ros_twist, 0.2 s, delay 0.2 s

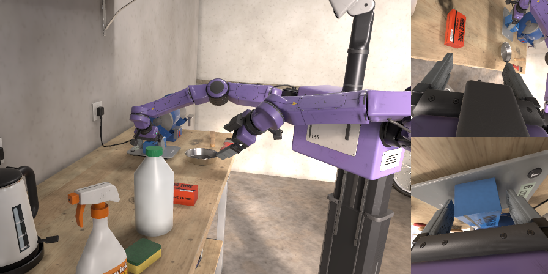R 443 -707 43, -44 -36 -82, 64 -77 0, 94. L 489 -105 241, 9 -80 -59, -61 -51 61, 94. Camera 1122 705 547, -55 -79 -28, -83 56 4

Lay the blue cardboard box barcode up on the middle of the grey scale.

right_twist: {linear: {x: 0.050, y: 0.062, z: 0.136}, angular: {x: 0.00, y: 0.00, z: 0.00}}
right_gripper: {position: 0.094}
left_twist: {linear: {x: 0.000, y: 0.000, z: 0.000}, angular: {x: 0.00, y: 0.00, z: 0.00}}
left_gripper: {position: 0.094}
